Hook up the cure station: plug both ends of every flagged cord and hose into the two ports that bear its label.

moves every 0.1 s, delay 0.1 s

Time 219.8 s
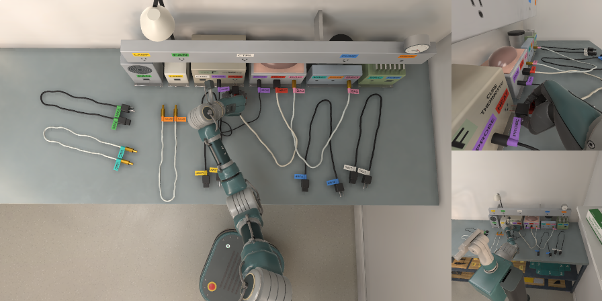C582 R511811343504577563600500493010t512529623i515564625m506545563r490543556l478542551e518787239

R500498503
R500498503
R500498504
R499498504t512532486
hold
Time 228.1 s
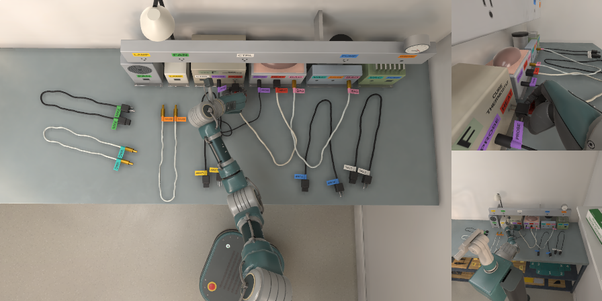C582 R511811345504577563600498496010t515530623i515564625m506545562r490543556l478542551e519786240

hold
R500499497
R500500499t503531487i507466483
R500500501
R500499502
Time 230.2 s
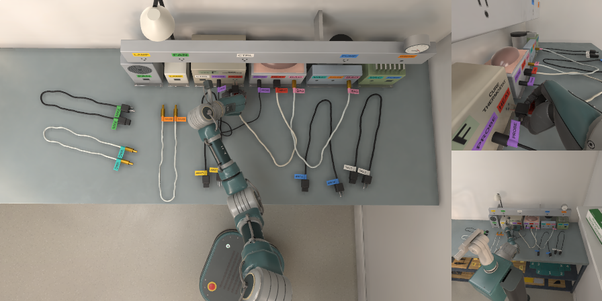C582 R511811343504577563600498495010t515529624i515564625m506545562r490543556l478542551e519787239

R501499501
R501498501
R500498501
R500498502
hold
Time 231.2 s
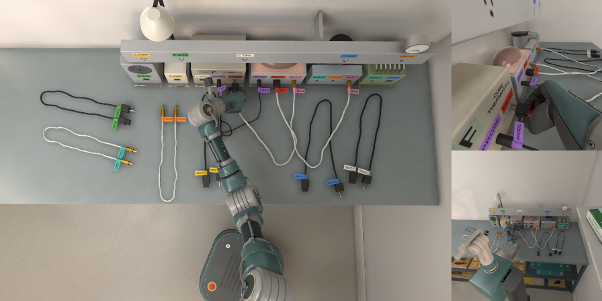C582 R511811345504578563600499494010t515530624i515564625m506545562r490543556l478542551e518786241

R497499507
R496499508501501500500
R496499508
hold
R497500505
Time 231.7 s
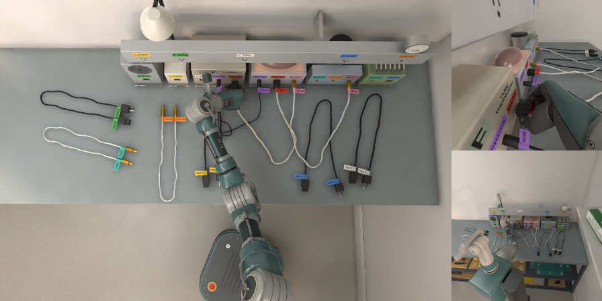C582 R510811348507577563600498491009t514530623i515564625m506545563r490543556l478542551e515783244

hold
R497500504
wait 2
R500500501t505529489i507466484
R502500499t504522493i505474490
R501500499t501508498i501491498
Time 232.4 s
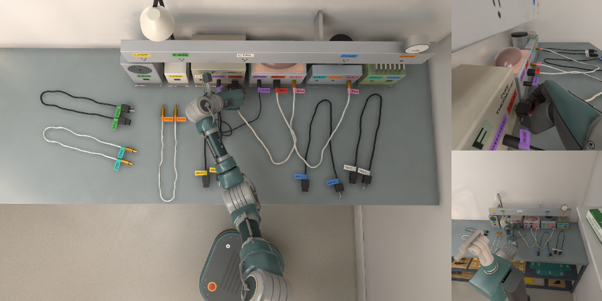C582 R511811348507577563600498492009t514530623i515564625m506545562r490543556l478542551e515783244

Rt499500500i499501500
Rt498499500i496501500
Rt500498500i499501500
Rt501498499i500501499
Rt501494500i500504499m500500502r500499501l500499501
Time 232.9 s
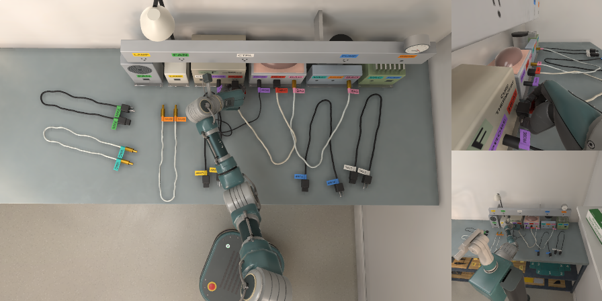C582 R510811348506577563600499492013t513528624i515568626m506545563r490543556l478542551e516783243

Rt501490500i500508499m500499506r500499502
Rt501490501i500506500m500498507r500498506l500498505
R501499498t501492501i500503500m500499507r500499504
R501499498499500499500t501495501m500500506
R500499498497498494500t501499500r500498503l501499503
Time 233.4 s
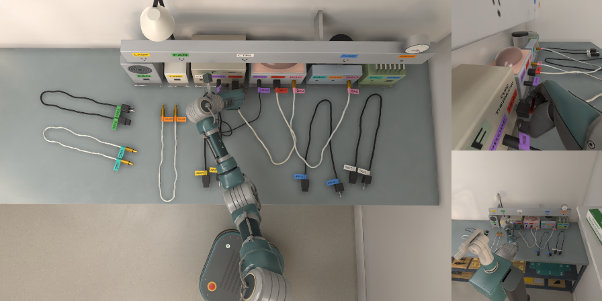C582 R511811348506577563600499492026t515518624i515574625m506543570r490541561l478540555e516784243

R499498499494496489500t500502500r500498503l501499503
R499499499493495487500t500504500m500500501r500499503
R499499499493495486500m500500501r500500502
R499500499493495486500t500503500l500500501
R499499499494496486500r500501501
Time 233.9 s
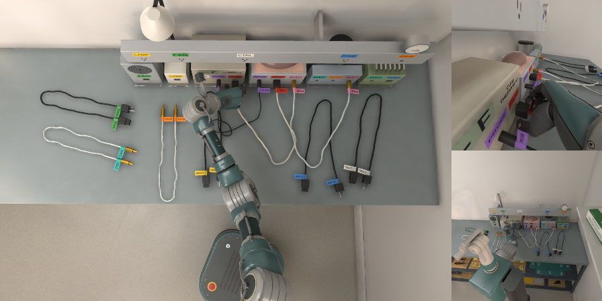C582 R510811347517581556598480500024t515519624i515574625m506543574r490539564l479538558e515781245

R498499498495497485500r500501501
R498499497495497485500t499500500r500501501l500501501
R498499494495497485500
R499500490496497485500t500502500i500498500
R499501487496497486500t500505500i500496500
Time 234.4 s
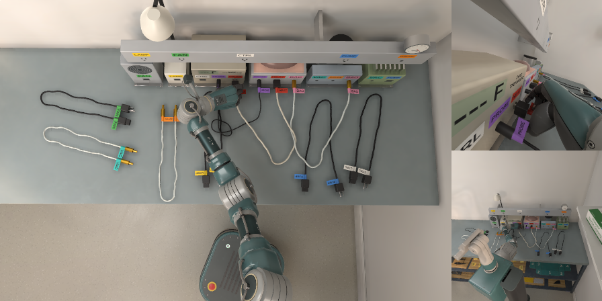C582 R510811346535579549588454510023t515521624i515574625m506543574r490540566l478539560e513779247

R499500488497498488500i500496500
R500499492499499492500t500504500i500496500
Rt500503499i500496499l501500499
Rt501513497i501487497m500500498r500500498l501500498
Rt500501500i500499500m500500501r500500501l501500500
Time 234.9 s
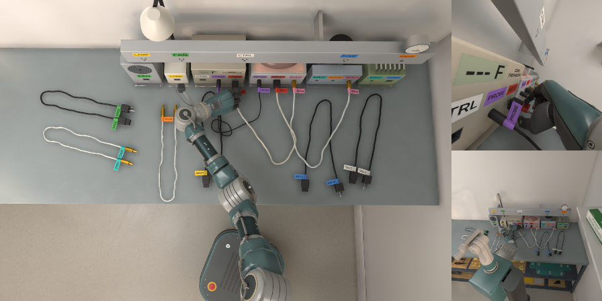C582 R510812342548574547578440515014t515527624i515569625m506543574r490540566l479539559e513780246

Rt500499501i500499501m500500501r500500501
Rt500499501i500500501m500500501r500500501l500500501
Rt501512497i501487497m500500497r500500497l500500498
Rt501518495i502483495
Rt502523491i503478491m500500497r500500497l501500497
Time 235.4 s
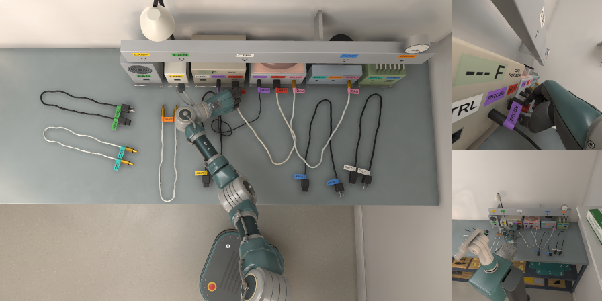C582 R510811342548574547579440515005t515532624i516562624m506543574r490540566l479539559e513780246

Rt502523490i504479490m500500497r500500497l501500497
Rt502521490m500500497
R500499499t502515494i503485494m500500497r500500497l500500498
R500499502t500508498i501492498m500500497r500500497l500500498
R499499506t500502500i500497500m500500497l500500498
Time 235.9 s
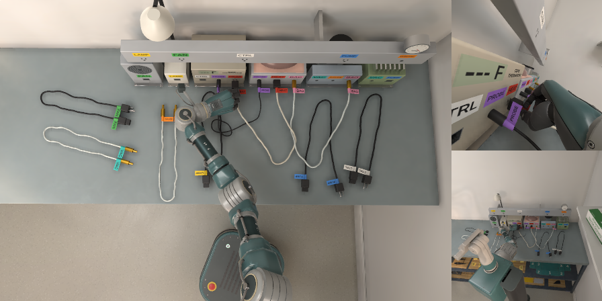C582 R510811342548574547579440515000t516540622i516557623m506543569r491540561l479539555e513780246

R498500508t500500501i500499500m500501498r499501498l500501499
R498500510m500501500r499502500
R498501512t501501500m500500502r499501501l500501501
R498501513m500500503r500500502l500500502
R497500514r500500502
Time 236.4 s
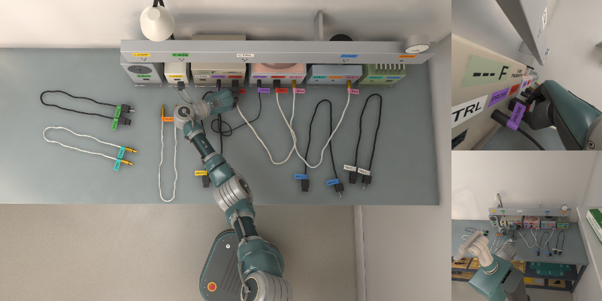C582 R510812343549574546579440514000t515538623i516559624m507544567r490541559l479540554e509776248

R497501514m500500502r500500502l500499502
R497502512
R497503512r500500501
R497503512r500500501
Rl501500500
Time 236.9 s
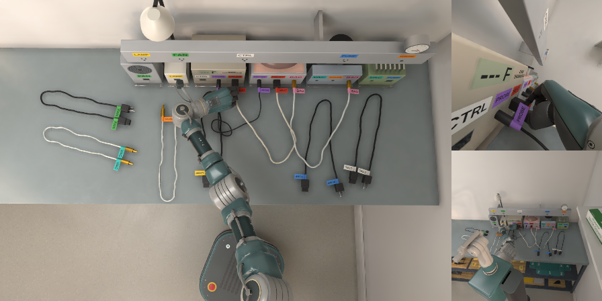C582 R509812344550574546579440513000t515539623i515562624m507544570r490541562l478540556e506773250

R501500508i501494499
R505497503
R506496500m500500501
R503498498
R502498498t500502499i500499500
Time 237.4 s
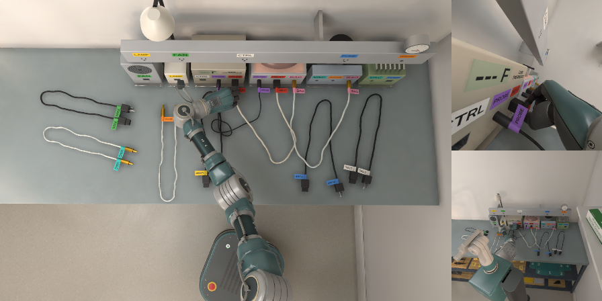C582 R510811344548574546579440514000t516538623i516558624m507544570r490541562l479540556e510777248

R501498498500499500500
Rt500503499
Ri500498500
Ri500499500
Rt500501500
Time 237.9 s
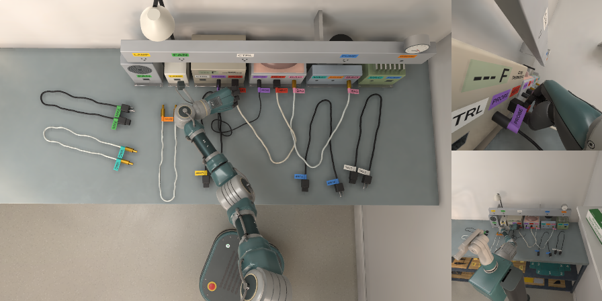C582 R510811344548574547579440515000t516538623i516558624m507544570r490541562l479540556e511778247

Rt500499500i500501500
Rt500499500i500502500
Rt500498500i500503500
Rt500498500i500503500
Rt500497500i500503500
hold
Rt500499500
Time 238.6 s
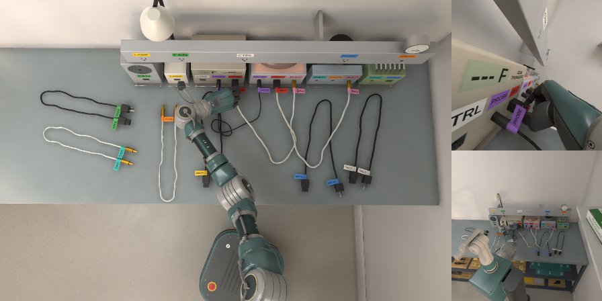C582 R510811344548574547579440515004t516534623i516562624m507544571r490541562l479540556e512779247

hold
R501498497500500501500t500498500i500503500
R502495491501499505500t499489501i499510501m500500502r500500502l500500502
R504490483503497509500t499488501i499511501
R507482476504496513500t499490501i499508501r500500502e535521482
R509477473505496516500t500495500m500500502r500500502l500500501
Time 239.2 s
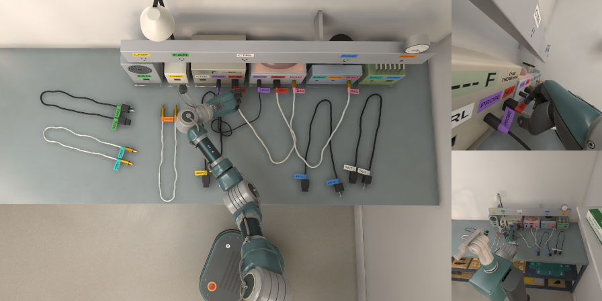C582 R510808340539577550583447516019t515524624i515571625m507544572r490541564l479540558e517783244

R509478474506496517500t500497500l500500501
R507481476506497517500i500501500r500499501
R505484478505498518500
R504487479504498518500l501499501
R504489480503499518500
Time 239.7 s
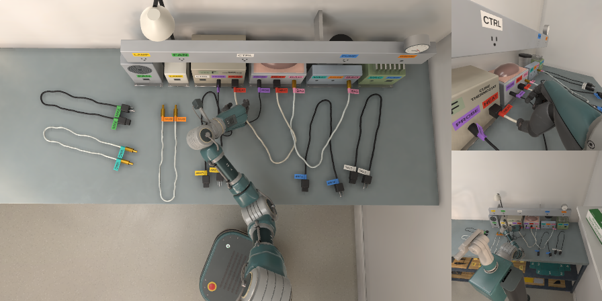C582 R513798326507580560596478518024t515520624i515574625m507544574r490540566l478539559e533794230

R504490481503499517500e507508483
R503492484503500514500
R503494487502500510500
R501497493501500506500
R501499497
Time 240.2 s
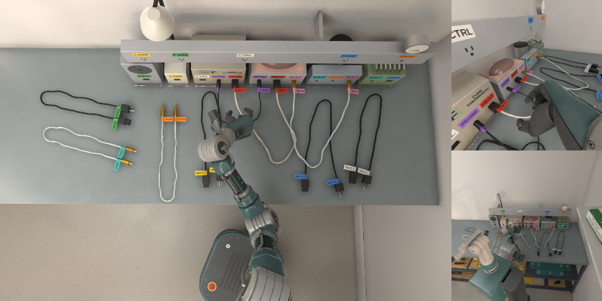C582 R513794319488577563598500518024t515520624i515574625m507544574r490540566l479539560e535797223

hold
hold
B499499501
B494497503
B484492508
B473485514
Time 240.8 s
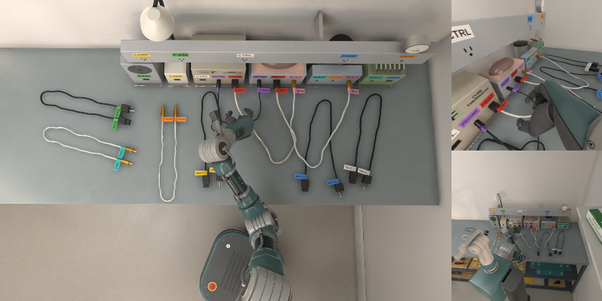C582 R513795319488577563598500519024t515520624i515574625m507544574r490540566l479539560e535797222

B463479519
B454475522
B448472526
B445470528
B444469529
